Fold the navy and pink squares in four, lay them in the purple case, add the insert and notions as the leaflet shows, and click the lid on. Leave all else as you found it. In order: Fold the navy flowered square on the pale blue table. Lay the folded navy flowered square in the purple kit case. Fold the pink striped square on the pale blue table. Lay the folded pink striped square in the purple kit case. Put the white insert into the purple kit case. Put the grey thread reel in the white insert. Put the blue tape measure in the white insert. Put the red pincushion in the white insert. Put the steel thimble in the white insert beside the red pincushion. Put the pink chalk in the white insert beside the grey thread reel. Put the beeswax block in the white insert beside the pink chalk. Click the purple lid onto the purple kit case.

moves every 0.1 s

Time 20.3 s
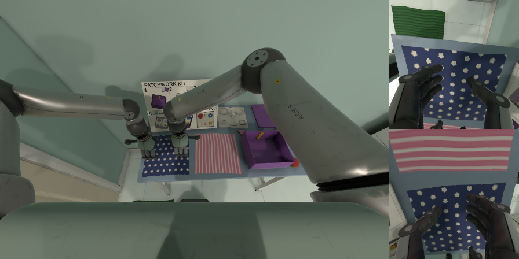C557 R480666328500600500506500400047t500467645i523531646m500532646r477532646e539548320 L442667326500600500493500600047t500534645i523469647m500469647r477469647e386554301 E500556

R499504497499500500500 L499502498499500500500
R496511492497500500500 L496509496497501500500
R496516491497500500500e497522499 L495515496497501500500
R498517495e501524499 L498517497
R501513498 L500513498
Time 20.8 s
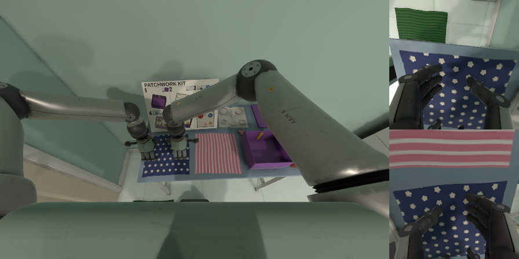C557 R479672326501600497506497400047t500467645i523532646m500532646r477532646e538555320 L441671325500600497494503600047t500534645i523469647m500469647r477469647e387557302 E500556

R501506499 L501506499
hold
hold
hold
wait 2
R501499500 L501499500
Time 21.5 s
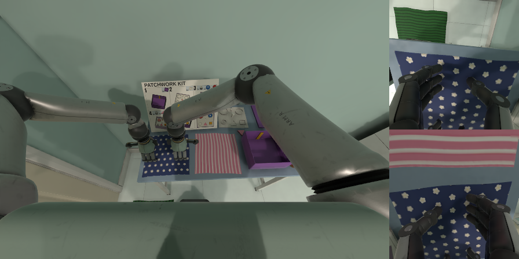C557 R478674326500600497506497400047t500467645i523532646m500532646r477532646e537557319 L441674325500600497494503600047t500534645i523469647m500469647r477469647e387558302 E500556

hold
hold
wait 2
R501501499 L501500499
R501502499 L501502499
R501502499 L500503499
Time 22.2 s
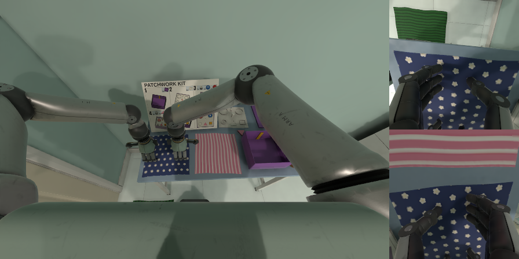C557 R478675326500600497506497400047t500467645i523532646m500532646r477532646e537557319 L441675325500600497494503600047t500534645i523469647m500469647r477469647e387558302 E500556

R501502499 L500502499
R501503499 L500502499
R501503499
R501503499
L500502498
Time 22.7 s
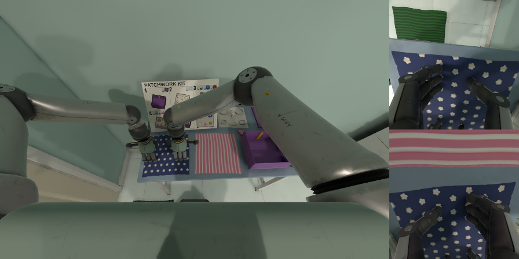C557 R478676327500600498506498400046t500467645i523532646m500532646r477532646e537558319 L441675325500600498494502600046t500533644i523469647m500469647r477469647e387559302 E500556

hold
Rt500501500 Lt500500501i500501500m500501500r500501500
R501503498500500500500t500504500i500498500m500498500r500498500 L500503498500500500500t500496499i500503499m500503499r500503499
Rt500506499i500497500m500497500r500497500 Lt500500501i500501500m500501500r500501500
R501502498500500500500t500506499 L500502498t500500501
Rt500506499i500497500m500497500r500496500 Lt500501501
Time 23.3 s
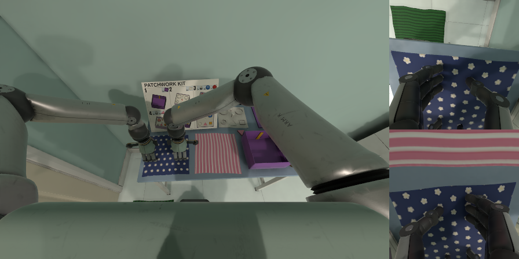C557 R478676326500600498506498400042t500470644i523530646m500530646r477530646e537558320 L441676325500600499494501600044t500532644i523470647m500470647r477470647e386559302 E500556

R502502499t500505500i500497500m500497500 Lt500497500i500502500m500502500r500502500
Rt500504500i500497500m500496500r500496500 L500502498500500500500t500494499i500504499m500504499r500504499
Rt500502500m500497500 Lm500504499r500504499
Rt500502500i500497500m500497500r500497500 Lt500494499i500504499m500504499r500504499
Rt500501500 Li500503500m500503500r500503500
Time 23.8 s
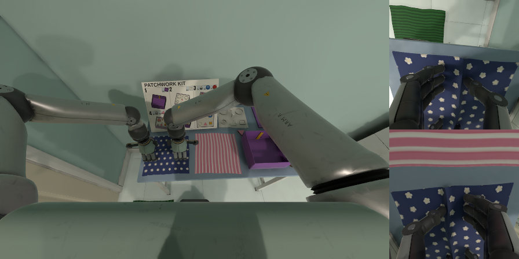C557 R478676326500600498506498400033t500475644i523527646m500526646r477526646e537558319 L441676325501600499494501600036t500527644i523473646m500473646r477473646e386559302 E500556

Rt500503500i500497500m500497500r500497500 L501502498t500496500i500503500
R502503499 Lm500502500r500502500
Rt500502500 L500502498t500497500i500502500m500503500r500503500
Li500502500
R501502500i500498500m500498500r500499500 Lt500498500i500502500
Rm500499500 Lt500497500i500503500m500502500r500502500
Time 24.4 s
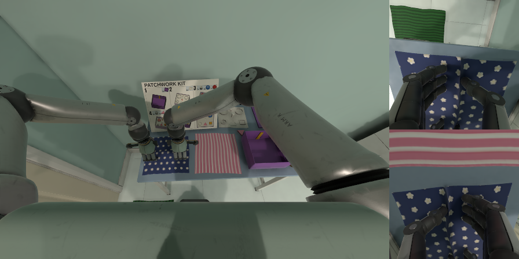C557 R478676326500600498506498400027t500478644i523523646m500523646r477523646e537558320 L441676325501600499494501600026t500522643i523478646m500478646r477478646e386559302 E500556

R502503499500500500500t500503500i500498500m500498500r500498500 Lm500502500r500502500
Rt500503500i500498500m500498500r500497500 Lm500502500r500502500
Rt500503500i500498500 Lt500498500i500502500m500502500r500502500
Rt500503500i500498500m500498500r500498500
R501502499t500501500 Lt500500501
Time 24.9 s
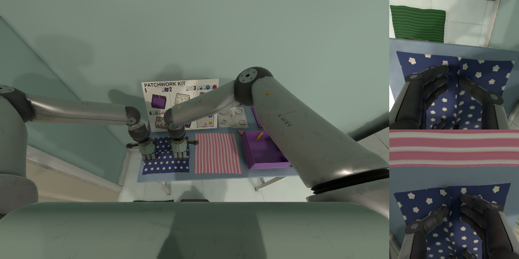C557 R478676326500600498506498400022t500481643i523521646m500521646r477520646e537558320 L441676325501600499494501600021t500519643i523481645m500481645r477480645e386559302 E500556

L500502499t500502501i500500501m500500501r500500501
Rt500499501
Rt500500501i500499500m500499500 Lt500501501m500501501r500501501
Rt500504499i500498500m500497500r500498500 Lt500497500i500502500m500502500r500503500
R502503499t500507498i500496499m500496499r500496499 Lt500494498i500504499m500504499r500504499
Rt500509497i500495499m500495499r500495499 Lt500491498i500506499m500505499r500505499
R502502499499500500500t500508497i500495499m500495499r500495499 Lt500492498m500505499r500505499
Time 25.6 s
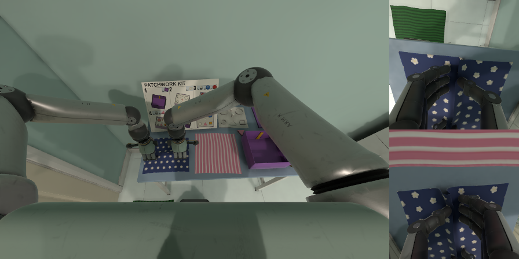C557 R478677326500600498506498400011t500487642i523516645m500516645r477516645e537559320 L441676325501600499494501600011t500514642i523485645m500485645r477485645e386559302 E500556

Rt500506498i500496500r500496500 Lt500494498i500504499m500504499r500504499
R501502500t500504499i500497500m500497500r500497500 Lt500495499i500504500m500504500r500504500
Rt500503500i500497500m500497500r500497500 L500502499499500501500t500495499m500504500
R502502499t500503500m500497500 Lm500504500r500503500
R502503499499500500500t500503500i500498500m500497500r500498500 L500502499499500500500t500496499i500502500m500504500r500503500
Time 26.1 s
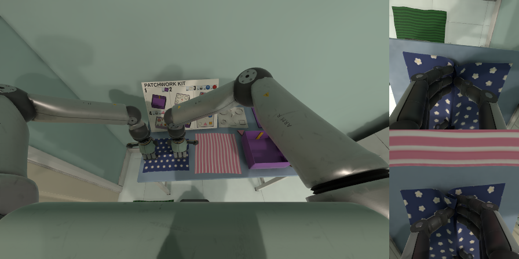C557 R478677326500600497506497400003t500492641i523511644m500512644r477512644e537559320 L441676325500600497494503600000t500508641i523490645m500490645r477489645e387559303 E500556

R502503499498500499500t500503499i500498500m500497500r500498500 L500502499498500500500t500496499i500503500m500504500r500503500
R502502499497500499500t500503499i500498500r500497500 L500502499497500500500r500503500
Rt500503499i500498500m500497500 Li500503500r500503500
R502503499t500504499m500497500 L500503499t500496499m500503499
R502503499501500500500r500498500 L500502499502500501500r500503500
